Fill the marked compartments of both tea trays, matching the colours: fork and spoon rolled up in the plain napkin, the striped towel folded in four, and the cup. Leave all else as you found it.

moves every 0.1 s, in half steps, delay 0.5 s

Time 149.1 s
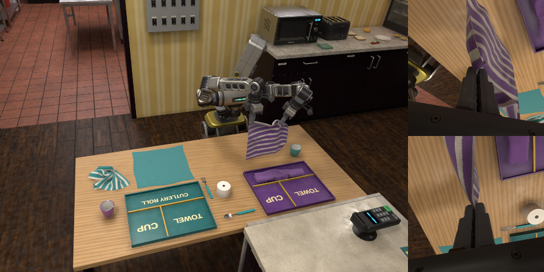C536 R569730591500600500529500404002e514697632 L612737604466593517453500412002e646715659

R502516495 L498526497
R497518504 L497524504
R496518514 L495522512
R495518519 L494520517
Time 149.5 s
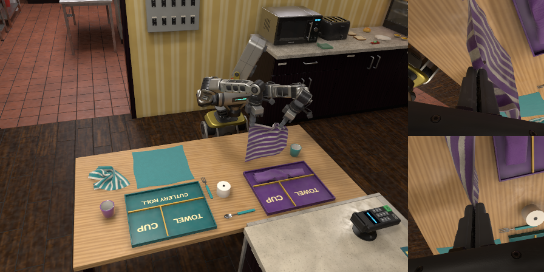C536 R570733589499600500529500404002e516698631 L612742602467593517453500412002e645717658

R494518522 L494520522e527504512
R493516525 L493518525e527500515
R492514530 L491514528e527502515
R490512535 L492512530e527504515
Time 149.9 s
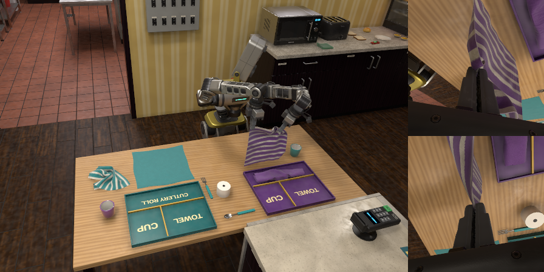C536 R570737589499600500529500404002e514699630 L612748602467593517453500412002e649720658

R490510535 L493512532e525500516
R490508535 L491510533502502499500
R488510536 L489508534
R488510536 L491508533
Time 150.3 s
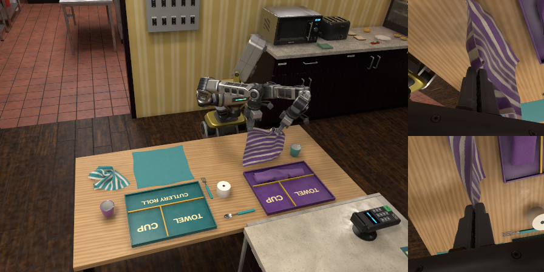C536 R569741595499600500529500404002e508698631 L610752607467593517453500412002e655721662

R490510535 L491510533
R490512535499500498500e477490515 L491512533
R490514535497500499500e475490516 L492514530
R489516534497500499500 L492514530
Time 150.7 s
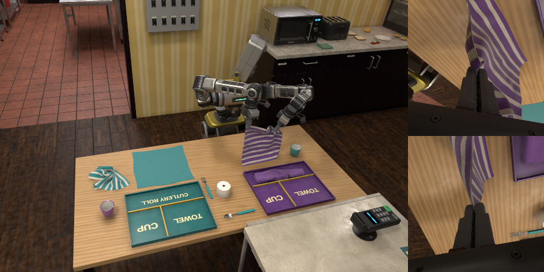C536 R566743603499600500529500404002e502697633 L608755614468593518452500412002e660721665

R491518533497500499500 L492516527
R490518531495502498500 L492518527
R490518531495500498500 L492518527
R491518533496500497500 L491516528e513498515
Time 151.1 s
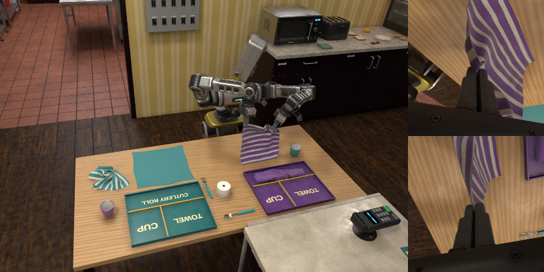C536 R564746609500600499529499404002e496695636 L606757620468593518452500412002e664722669

R491520533496500497500 L492516527
R490520531496500500500 L492518527500498500500
R492520530496500500500 L492520527500494500500
R493522529497500499500 L493522525500492500500
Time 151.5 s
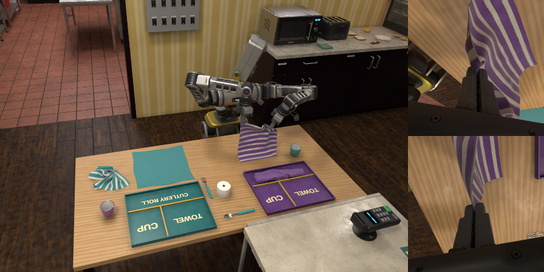C536 R562749617501600495528495404002e491694638 L604760626468593518452500412002e668724671

R492524527497500499500e488496511 L493522525500488500500
R492526527497500499500e491494512 L493522525499486498500
R492526527497500499500 L495522524499486498500
R492526527497500499500 L494524522501484497500
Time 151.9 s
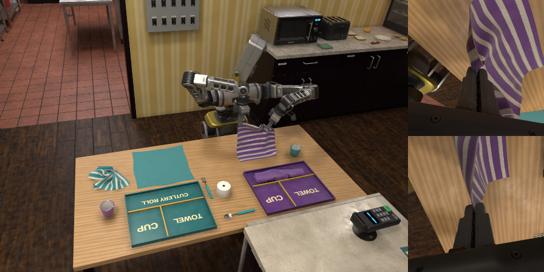C536 R560754624501600492529492405002e488694640 L602764632468593517453500412002e671724674

R491528525497500499500 L492524523501484497500
R491526525497500499500 L494522522499486498500
R493522525 L496520521499488498500
R495516519499500498500 L497514515499490498500
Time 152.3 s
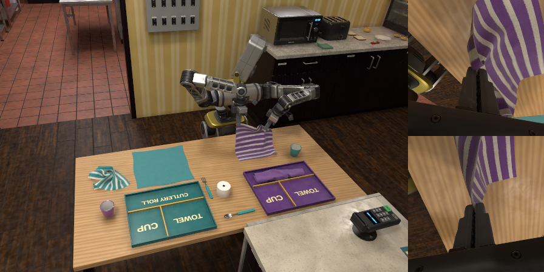C536 R558759630502599490529489405002e486693642 L601769638467593514462500408002e674725678

R497510511 L496508509500492500500
R498506505 L497504504
hold
R500500500
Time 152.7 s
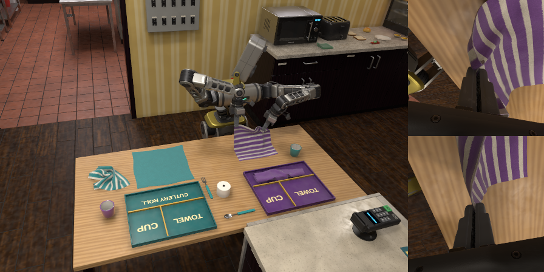C536 R556765635503599488529487405002e485693643 L599774643467594510472500404002e676726680

hold
hold
R499502498 L500504500499496498500
R499506498503500501500 L498508501497490495500
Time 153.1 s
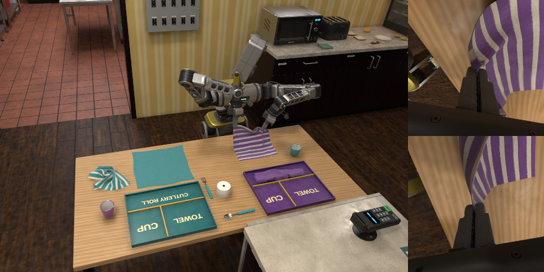C536 R556767638504599487529487405002e484693643 L599776644467594508477500403002e676726681

R498510497508500502500 L498512501494482494500e496484505
R497514495511500503500 L497516499493476492500
R498518492514500504500 L497520499494474490500
R499516489514500504500 L497520499493472488500
R500512484516500505500 L500516496497472490500
